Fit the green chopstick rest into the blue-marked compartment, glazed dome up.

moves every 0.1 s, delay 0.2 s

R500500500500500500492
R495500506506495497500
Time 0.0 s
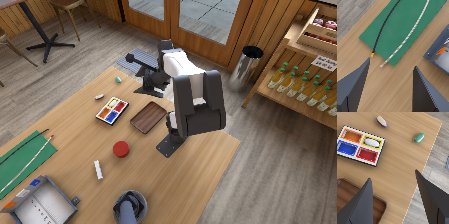C557 R468629373436574523504473596075 L353629249493579561598518488075

R488500515515488493491
R478501527528478487500
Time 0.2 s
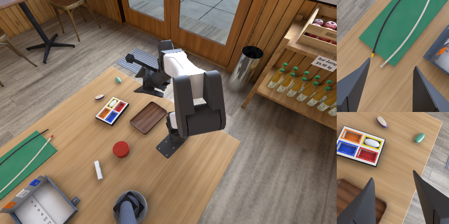C557 R468629373436574523503473596067 L353629249493579561598518488075

R469502539540468480492
R464504547549461475500
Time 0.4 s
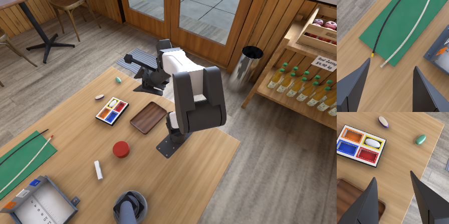C557 R465629373437574521498471596058 L353629249493579561598518488075

R461506552553456471492
R463510552554454468500
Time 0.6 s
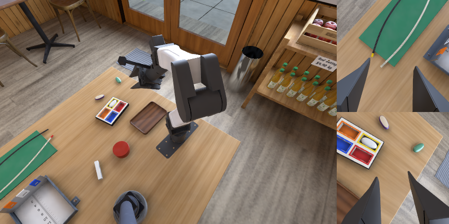C557 R460630377438575523481458589050 L353629249493579561598518488075

R465513551553453466500
R469517548551452463500
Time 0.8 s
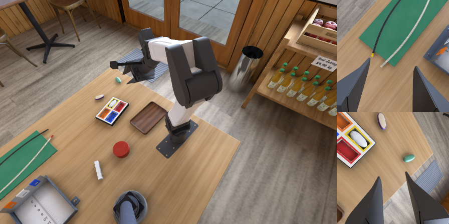C557 R453630383442576528458443571042 L353629249493579561598518488075

R473521545549451461500
R478525541546450459500
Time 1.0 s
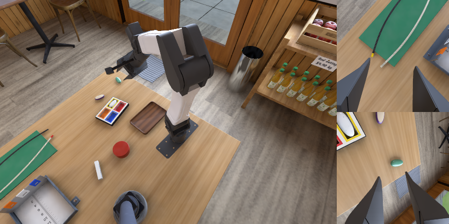C557 R446632389445577533437436544042 L353629249493579561598518488075

R483529538544450457500
R489530533540452457500
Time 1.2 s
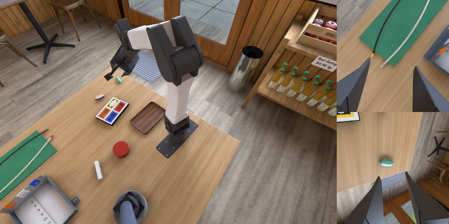C557 R440635395449577538420441514042 L353629249493579561598518488075

R495528527535457460500
R500523522528465466500
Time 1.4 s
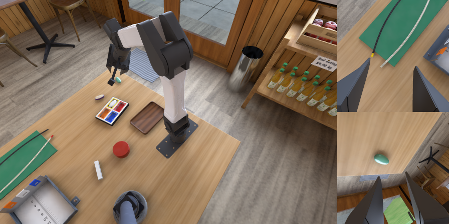C557 R436639399454578542411457484042 L353629249493579561598518488075

R503518517521474474500
R503512514514483482500
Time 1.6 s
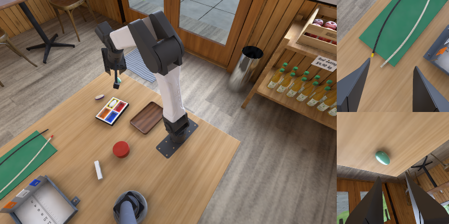C557 R435643401458579544410472465042 L353629249493579561598518488075

R503508511
hold
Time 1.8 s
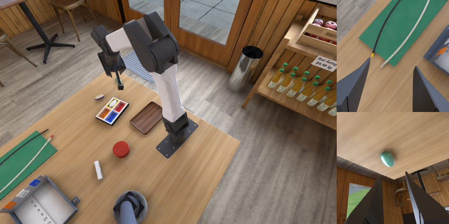C557 R435647403463580547415492448042 L353629249493579561598518488075

hold
R500500505
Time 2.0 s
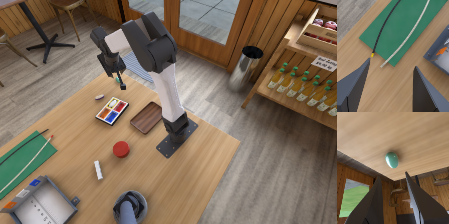C557 R435648404465580549417498444042 L353629249493579561598518488075

hold
hold
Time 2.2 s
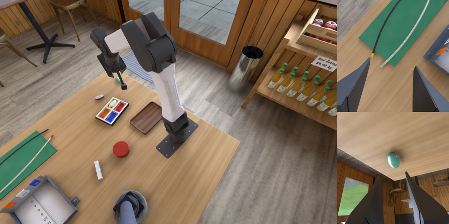C557 R435648404465580549418500443042 L353629249493579561598518488075

R497503503502500502500
R494508502501500505500
R492513501501501507500
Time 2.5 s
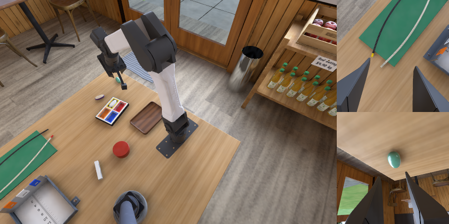C557 R435648405465580549418500443042 L353629249493579561598518488075

R490514502501501509500
R489512503
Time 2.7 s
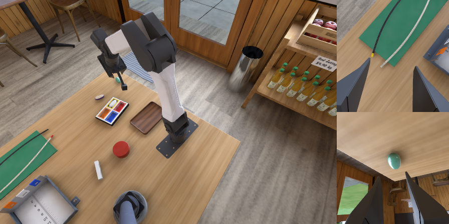C557 R436650405465579550418499443042 L353629249493579561598518488075

R489508505
R490504505502501506500
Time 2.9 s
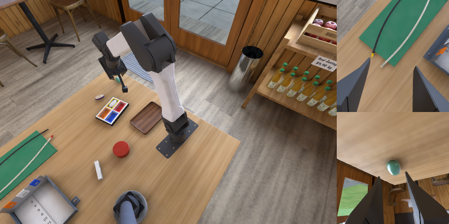C557 R435653404463579549418497443042 L353629249493579561598518488075

hold
R495500503
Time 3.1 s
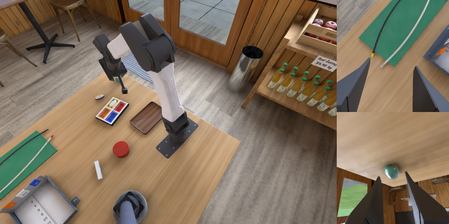C557 R434654404461578550418496443042 L353629249493579561598518488075

R496500502500500503471
hold
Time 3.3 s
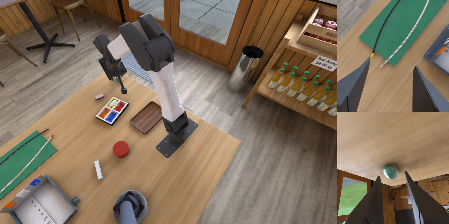C557 R434654405460577550418495443042 L353629249493579561598518488075

hold
hold
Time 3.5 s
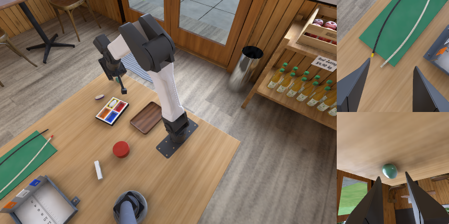C557 R433654405460576551418495443031 L353629249493579561598518488075

hold
hold
R499491496500493500490
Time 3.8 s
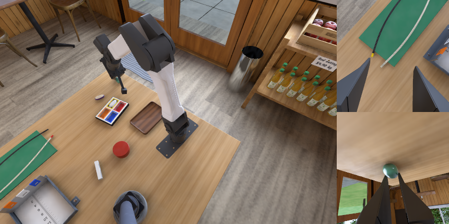C557 R433654405460576551418494443019 L353629249493579561598518488075

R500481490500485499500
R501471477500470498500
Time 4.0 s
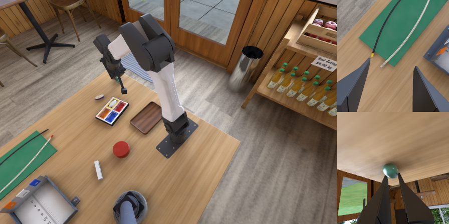C557 R433654405460576551418494443019 L353629249493579561598518488075

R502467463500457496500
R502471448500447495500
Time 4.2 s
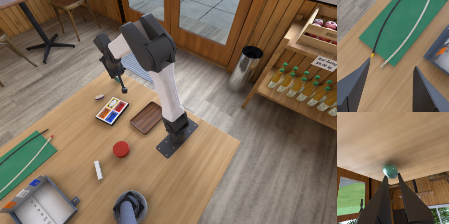C557 R433651405457576549421494440019 L353629249493579561598518488075

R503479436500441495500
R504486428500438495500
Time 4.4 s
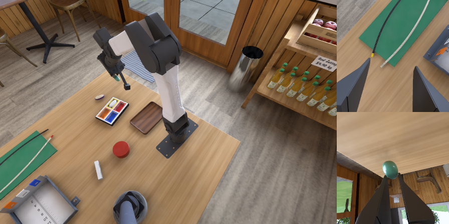C557 R433645401450575542432496427020 L353629249493579561598518488075

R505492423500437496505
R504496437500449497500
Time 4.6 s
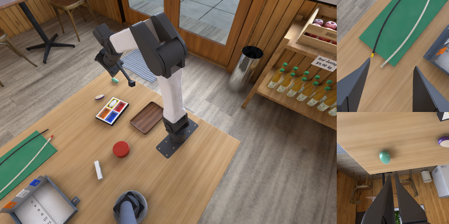C557 R433641394442576530453498412008 L353629249493579561598518488075

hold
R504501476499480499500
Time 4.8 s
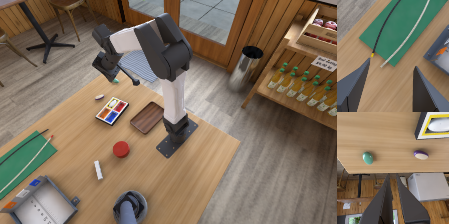C557 R434639384437577513479500402013 L353629249493579561598518488075

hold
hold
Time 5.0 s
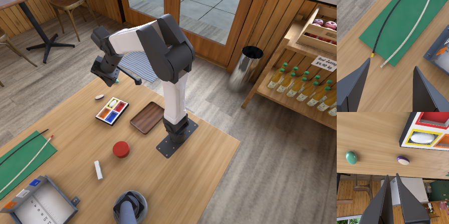C557 R434639378437577503496500400013 L353629249493579561598518488075

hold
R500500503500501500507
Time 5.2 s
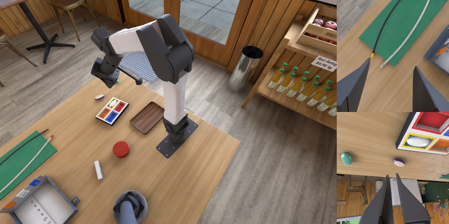C557 R434640376437578500500500400013 L353629249493579561598518488075

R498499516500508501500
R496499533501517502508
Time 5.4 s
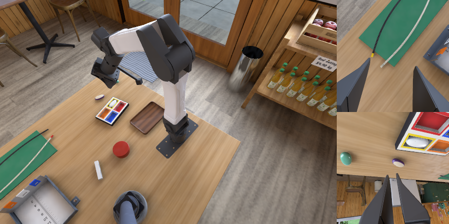C557 R435640376437578499501500400014 L353629249493579561598518488075

R493501553501527503500
R490505567501535503507
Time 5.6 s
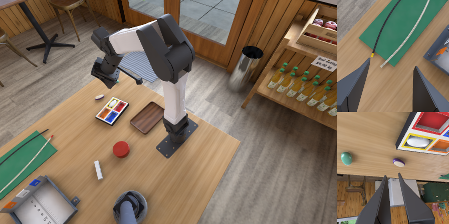C557 R435640378437578500499499400027 L353629249493579561598518488075

R489511568501537504500
R489517560501536504507
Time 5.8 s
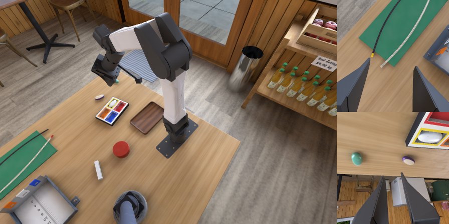C557 R434640384437577507488499401034 L353629249493579561598518488075

R491521544501530504500
R492520530501523504500
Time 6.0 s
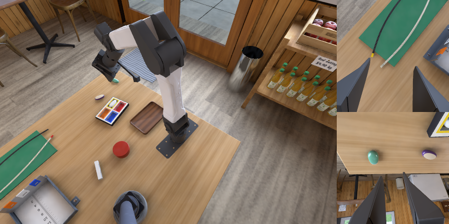C557 R432643394439577517472499404041 L353629249493579561598518488075

R493513519502516503500
R495508513
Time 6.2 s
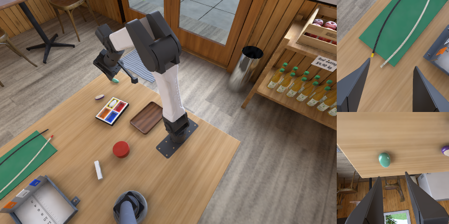C557 R431647399441577525459498409042 L353629249493579561598518488075

hold
hold
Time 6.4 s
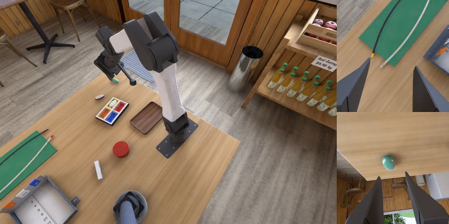C557 R431649401442576529453498412042 L353629249493579561598518488075

hold
hold
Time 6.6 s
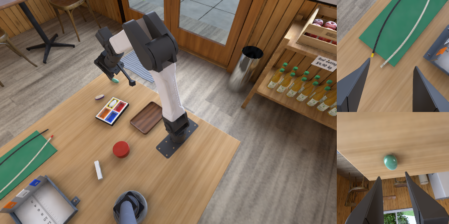C557 R430649402442576531450498413042 L353629249493579561598518488075

R498505501499501502500
R497509500498500502500
R496513500
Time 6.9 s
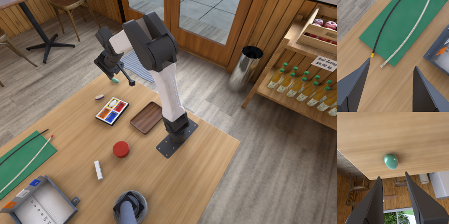C557 R430649403442575532450498413042 L353629249493579561598518488075

R494513500
R494511501499500503500
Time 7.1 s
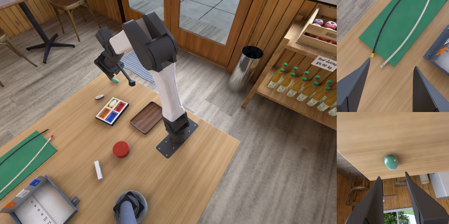C557 R430650403442575532450498414042 L353629249493579561598518488075

R494508501
hold
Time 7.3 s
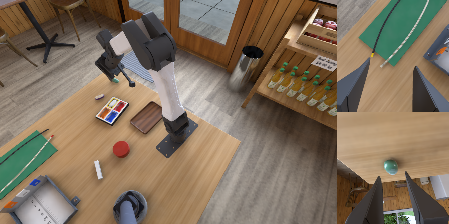C557 R430652403443576531450497414042 L353629249493579561598518488075

R495501501
hold
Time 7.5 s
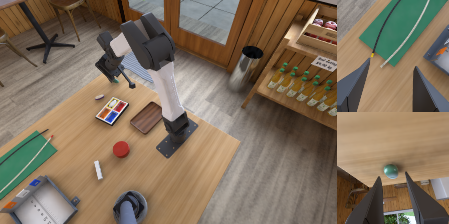C557 R430654403442576530450496414042 L353629249493579561598518488075

R497500501500500502471
hold
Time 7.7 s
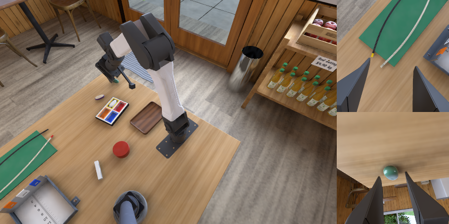C557 R429654403442575530450496414042 L353629249493579561598518488075

hold
hold
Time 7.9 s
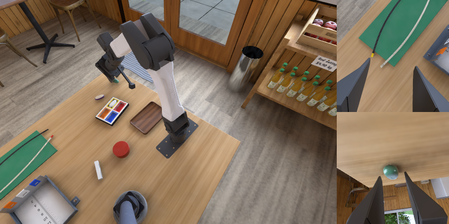C557 R429654403442575531450496414028 L353629249493579561598518488075

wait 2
R499490495500494500490
R501479489500487499500
R502468474501474499500
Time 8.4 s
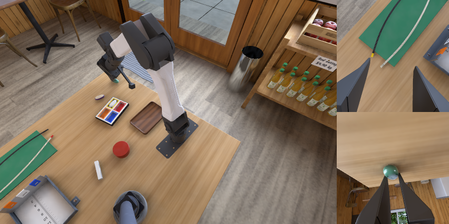C557 R429654403441575531450496414019 L353629249493579561598518488075

R504462457502461498500
R508470438501452497500
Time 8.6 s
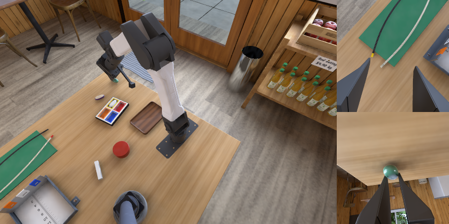C557 R429651403440575529453497412019 L353629249493579561598518488075

R512479425500446496500
R514488416500443496500
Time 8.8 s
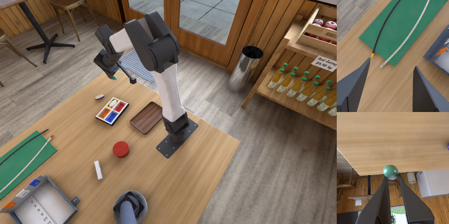C557 R429644398436574522467500405019 L353629249493579561598518488075

R516494412500442497500
R516498414501442498500
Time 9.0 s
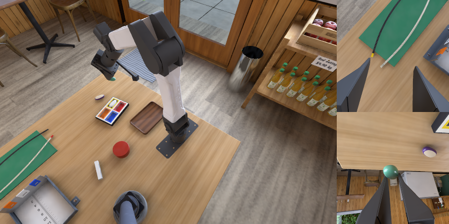C557 R430640389434574508490502400019 L353629249493579561598518488075

R516501418501443499500
R516505423501443500500
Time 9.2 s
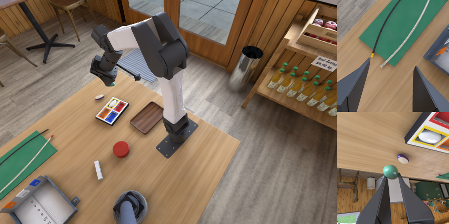C557 R432639377435576491517503401019 L353629249493579561598518488075

R516508429501444501500
R516511438501447502500
